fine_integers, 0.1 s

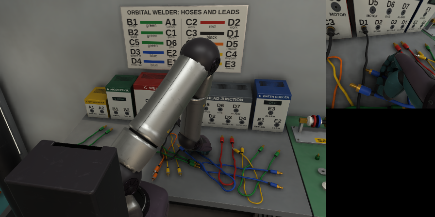R 531 -133 -2, 27 30 -91, 74 -67 0, 6, tips 17 32 106, 18 62 108, 6 44 74, -10 40 67, -21 39 60. Base. Camera -348 -221 761, 83 20 -53, 21 -98 -5
53075,-13272,-243,-26662,-11819,-5623,595,1748,3198,10615,1806,6217,10814,628,4368,7431,-977,3994,6654,-2140,3917,5998,0,0,0

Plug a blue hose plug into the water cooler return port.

53095,-13268,-628,-26672,-11819,-5628,597,1754,3171,10654,1801,6231,10820,575,4397,7382,-986,3994,6582,-2093,3925,5960,2,0,0
